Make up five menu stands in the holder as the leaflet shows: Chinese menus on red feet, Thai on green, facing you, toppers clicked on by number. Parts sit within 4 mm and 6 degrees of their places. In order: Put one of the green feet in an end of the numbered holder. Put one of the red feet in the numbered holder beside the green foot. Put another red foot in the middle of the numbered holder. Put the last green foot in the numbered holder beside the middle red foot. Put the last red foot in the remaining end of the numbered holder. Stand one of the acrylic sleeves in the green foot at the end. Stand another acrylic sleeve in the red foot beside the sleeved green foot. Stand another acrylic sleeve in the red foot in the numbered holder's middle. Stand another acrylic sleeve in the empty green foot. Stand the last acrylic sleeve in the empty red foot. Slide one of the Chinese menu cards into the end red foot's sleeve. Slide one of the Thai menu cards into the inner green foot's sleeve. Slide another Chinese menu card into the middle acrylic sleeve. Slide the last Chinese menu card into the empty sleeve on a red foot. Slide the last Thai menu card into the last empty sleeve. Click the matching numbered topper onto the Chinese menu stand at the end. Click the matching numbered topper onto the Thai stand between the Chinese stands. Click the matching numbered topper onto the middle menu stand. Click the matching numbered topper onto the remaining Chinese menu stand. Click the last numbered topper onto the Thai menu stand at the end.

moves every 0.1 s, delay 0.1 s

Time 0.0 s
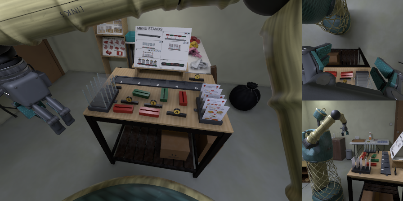C543 R430571307500600500409500542112e549496313 E525543

hold
Re501507505
Re501518514
R500500500e501524518
Re500527519
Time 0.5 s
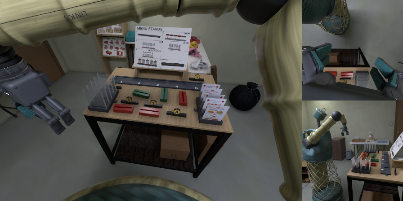C543 R430571307500600500409500542112e549500316 E525543

Re499528518
Re498528517
Re497528516
R500500500e496529516
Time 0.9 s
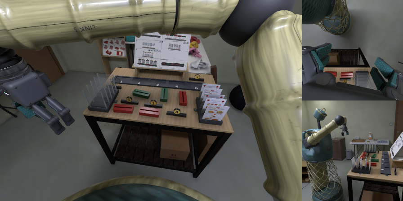C543 R430571307500600500409500542112e549512324 E525543

Re496526513
hold
hold
hold
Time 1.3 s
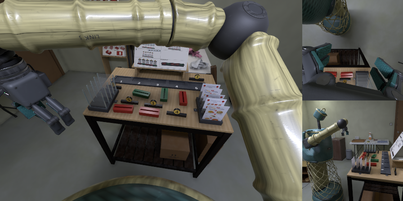C543 R430571307500600500409500542112e548522329 E525543

hold
hold
B500500502
B498500508
B496500517
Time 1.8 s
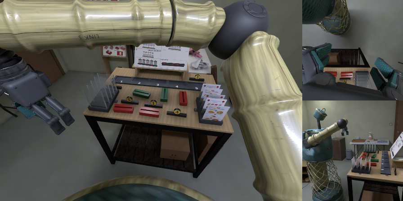C543 R430571307500600500409500542112e548522329 E525543

B495500525
R499500499 B494500533
B492500541
B491500548
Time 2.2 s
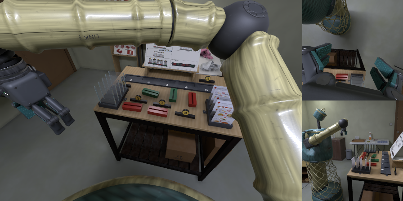C543 R430571307500600500409500542112e550522328 E525543

R498500499 B490499554
B488499560
B487499565
R500499499 B486499570
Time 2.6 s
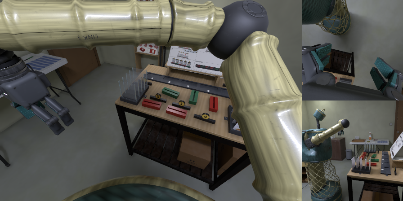C543 R430571307500600500409500542112e551522328 E525543

B485499574
B485499577
B484499579
B484499580
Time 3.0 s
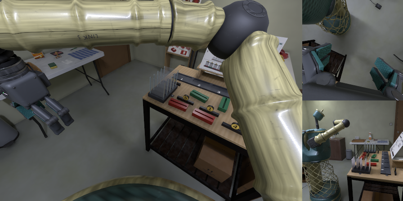C543 R430571307500600500409500542112e551522328 E525543

B484499582
B484499581
B484499580
R500500499 B485499577
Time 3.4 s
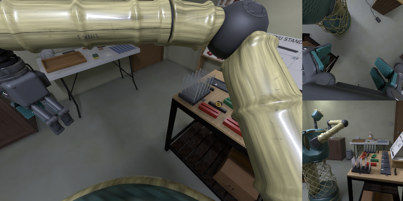C543 R430571307500600500409500542112e551522328 E525543

B485499575
B486499570
B487499565
B488499560
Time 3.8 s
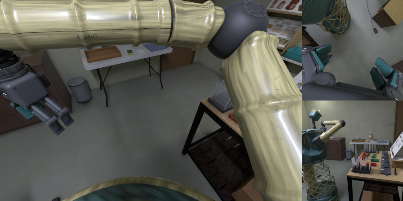C543 R430571307500600500409500542112e548522329 E525543

B489499555
B491499548
B492499541
R501500501 B493499533
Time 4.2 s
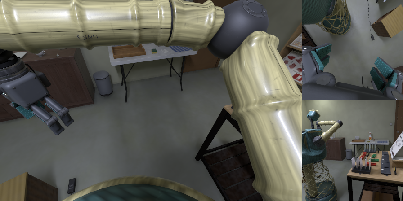C543 R430571307500600500409500542112e548522329 E525543

B495499525
B497499517
R502500501 B498499509
B501499500
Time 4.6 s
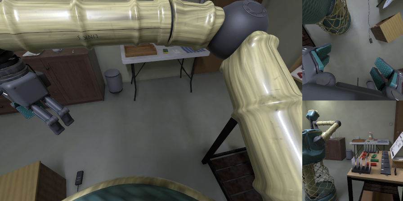C543 R430571307500600500409500542112e548522329 E525543

B508499490
B516499479
B524499469
B532498459
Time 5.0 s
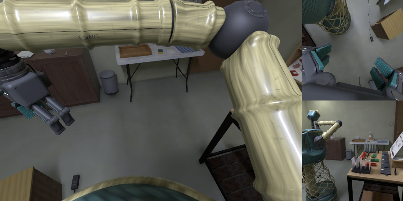C543 R430571307500600500409500542112e546522328 E525543

R501499501 B539498451
B545498444
R501500501 B549497436
B553496429
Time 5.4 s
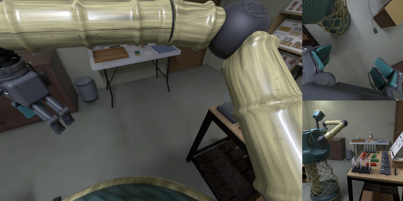C543 R430571307500600500409500542112e544522327 E525543

B556496427
R502500500 B557496426
B555496426
B554496428
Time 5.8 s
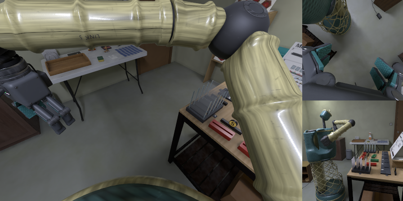C543 R430572307500600500409500542112e544522327 E525543

B551497433
R500499500 B547497439
B542498444
B535498454
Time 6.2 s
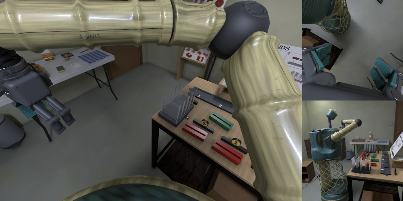C543 R430571307500600500409500542112e548522328 E525543

B527499463
R499500498 B519499475
R498500498 B511499486
R498500498
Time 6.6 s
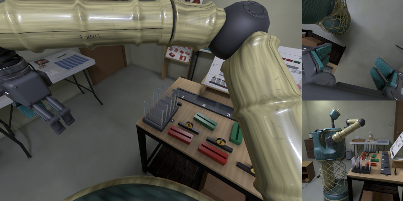C543 R430571307500600500409500542112e547522328 E525543

hold
hold
hold
hold
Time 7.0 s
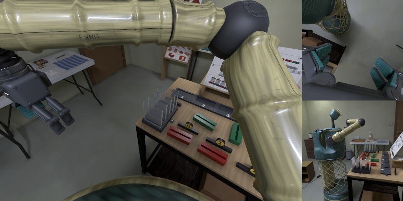C543 R430571307500600500409500542112e548522329 E525543

hold
hold
hold
B500500500
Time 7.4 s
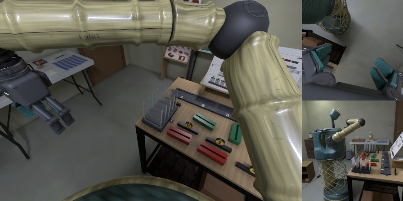C543 R430571307500600500409500542112e548522329 E525543

R500497500e500497500
R500490500e500490500
R500482500e500483500
R500477499e500479499
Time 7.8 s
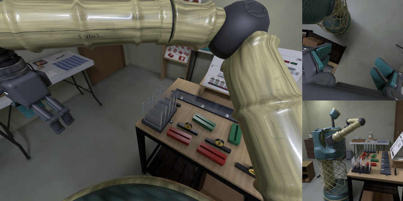C543 R430571307500600500409500542112e548523329 E525543

R500475499e500478499
R500477500e500479500
R500479500e500479500
R500481500e500480500
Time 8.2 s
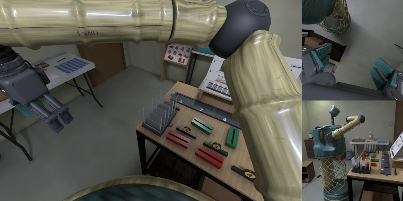C543 R430570307500600500409500542112e548522328 E525543

R500481500e500481500
R500481500e500481500
R500483500e500482501
R500488500e500484502
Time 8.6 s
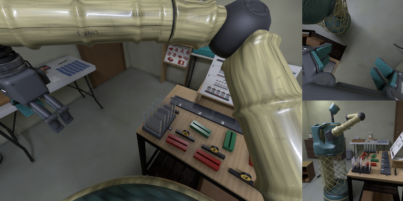C543 R430570307500600500409500542112e548522328 E525543

hold
hold
R500500500
hold
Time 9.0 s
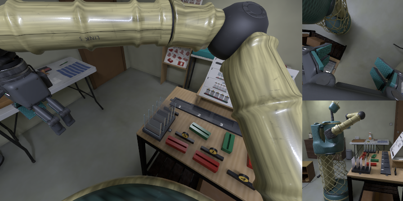C543 R430572307500600500409500542112e548522329 E525543

hold
E496500
E477500
E446501
E413502
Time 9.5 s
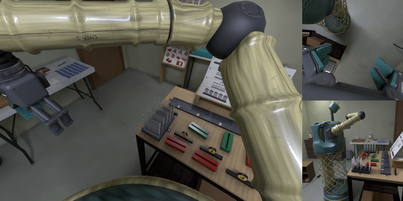C543 R428572305500600500408500540112e545522330 E523543

E389503
E380503
E388502
E413502
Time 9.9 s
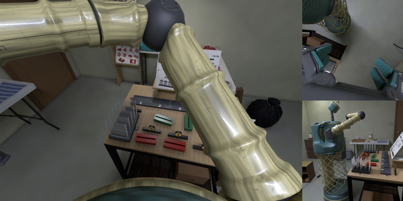C544 R403571268500600500400500498112e500522340 E499544

E448501
hold
hold
hold
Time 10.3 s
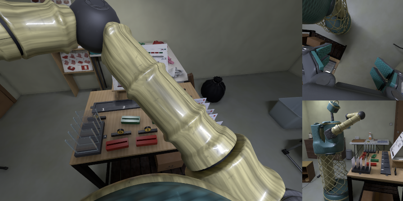C544 R396571238500600500405500469112e467522335 E482544

hold
hold
hold
R503500504e506494502
R507501509e514486504
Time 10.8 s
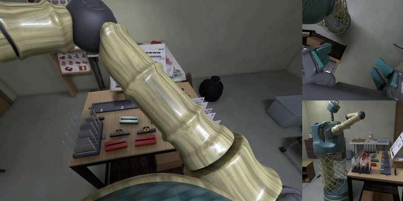C544 R396571237500600500405500468112e467522334 E481544

R514506519e523486512
R521514529e528497523
R526519539
R530523545500501500497
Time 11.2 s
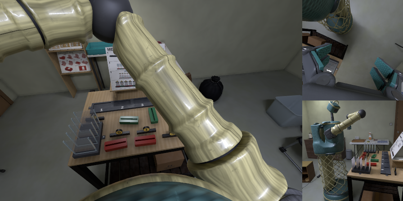C544 R403575248499600500405499468112e476517340 E481544

R532524546
R533524546500501499494
R533524546500501499500
R532525546500501499496
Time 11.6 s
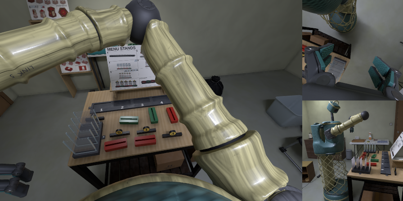C544 R418586268499600500405499469105e494525357 E481544

R532525546500502499500
R532524546501502500496
R532524546501502500500e552523524
R531524546501502499496e552524521
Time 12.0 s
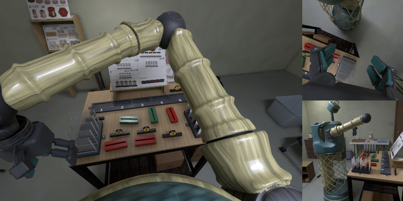C544 R432598289499600500404499472097e516534370 E481544

R531524546500502499500e554523517
R532524546500502499497e557523514
R532524546501502499500e556521510
R532525546501502499496e555520506
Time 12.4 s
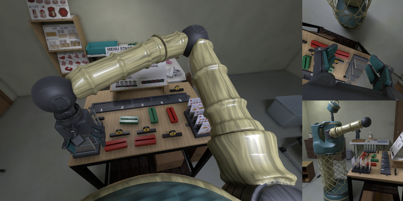C544 R445607307499600499403499474089e541545378 E481544

R531524546501502500500e556521503
R531524546501502500496e555522500
R532525547501502500500e553521496
R531524546501502500500e552519494
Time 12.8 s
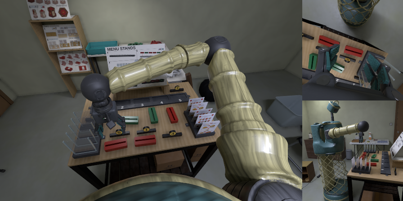C544 R461620330499600499403499478081e567555380 E481544

R531524546501502499497e549517492
R531524546500502499500e547517490
R531524547e544517488
R532524547501501500500e542517487
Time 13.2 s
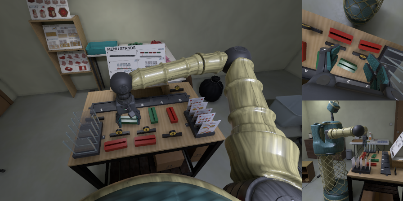C544 R475631350500600499402500480078e590564377 E481544

R531525546
R530524546501501500500
R529524544
R528522543501501500500e525512487
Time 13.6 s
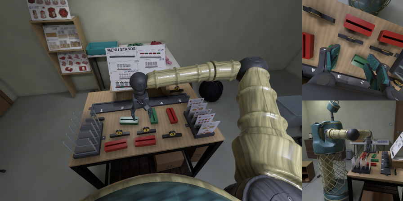C544 R489644371500600499402500481078e607572370 E481544

R525519538e520512490
R521517533
R516515527
R512517520
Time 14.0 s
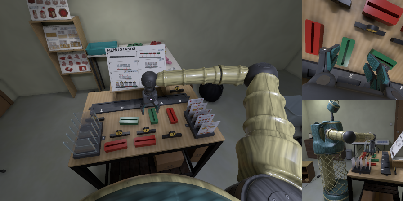C544 R499651385500600499402499482078e616577365 E481544

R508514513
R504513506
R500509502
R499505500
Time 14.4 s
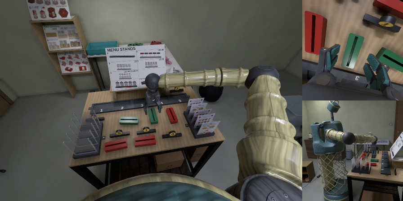C544 R504659392500600499402500482078e618579364 E481544

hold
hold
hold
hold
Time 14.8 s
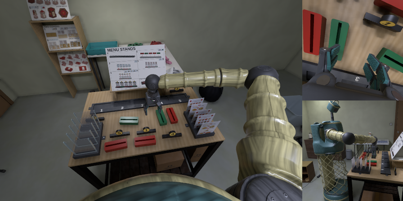C544 R504660392500600500402500482078e618579364 E481544

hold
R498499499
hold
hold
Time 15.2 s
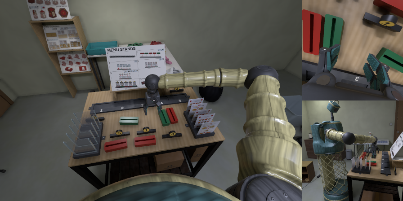C544 R503659391500600500402500482078e618579365 E481544

hold
R506502499500499500489
R515505497500499500460
R528507495500498500462
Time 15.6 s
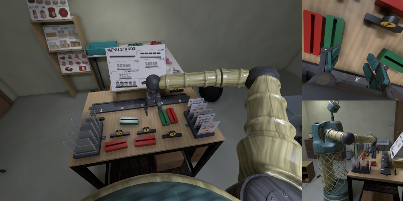C544 R505660391500600500402500481066e619579364 E481544

R537507494500498500461
R536508494500498500500
R529508495500498500500
R516508497
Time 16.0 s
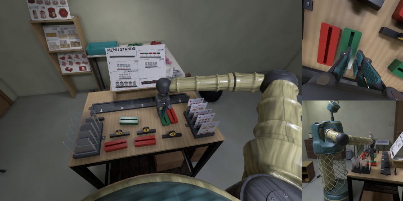C544 R520664389500600500402500478016e630579356 E481544

R504507499
R500504500500500499500e500505500
hold
hold
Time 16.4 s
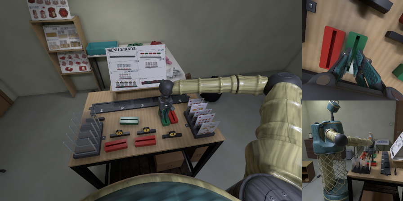C544 R523667388500600500403500478016e634581353 E481544

hold
R499500500
R499502500
R499503500
R500504499
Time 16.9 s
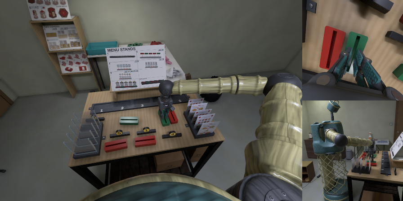C544 R523667388500600500403500478016e634582353 E481544

hold
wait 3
R499504499
R497504499
R495504498
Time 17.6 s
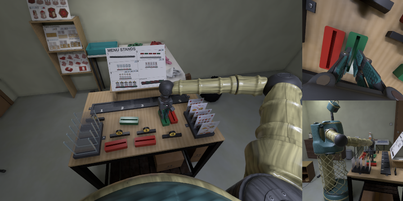C544 R523667389500600500403500478016e634582354 E481544

R492504498
R490504497
R489504497
R488504497
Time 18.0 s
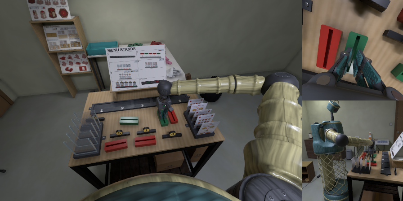C544 R520667388500600500402500478016e632581355 E481544

R489504497
R491504497
hold
hold
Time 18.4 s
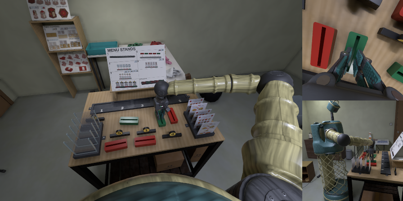C544 R516667387500600500402500478015e629581358 E481544

hold
R499498499
R499492499500500500540
R498486499500500500540
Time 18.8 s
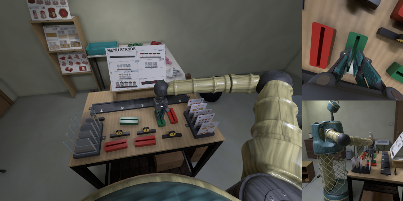C544 R516667387500600500402500478016e628581358 E481544

R498485499500500500540
R498489500500500500540
R499495500500500500519
hold
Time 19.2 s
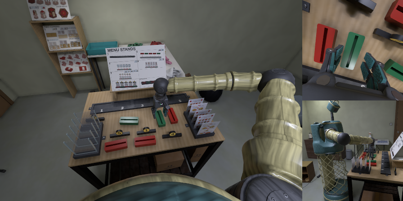C544 R515661387500600500403500478070e629579358 E481544

hold
hold
R501505500500500500496
R503512500499500500494e503509498
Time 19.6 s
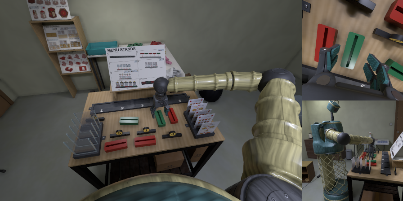C544 R515661387500600500403500478077e629579358 E481544

R503518500
R501520500
R500514500
R499508499
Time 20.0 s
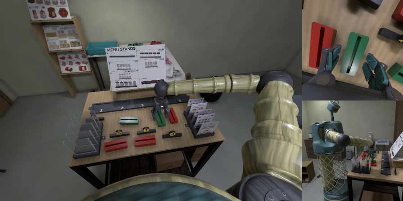C544 R516668387500600499402500478071e629582357 E481544

R500503499
R500501500
hold
hold
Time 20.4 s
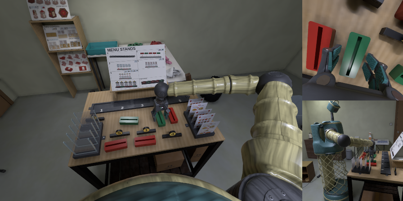C544 R516670387500600499403500478071e628583358 E481544

R499499499500500500464
hold
R500500500
hold
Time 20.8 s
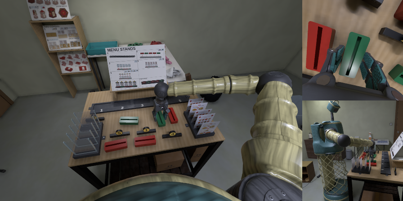C544 R516670387500600499403500478058e628582358 E481544

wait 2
R500499500
R500494500
R500488500
R501482502
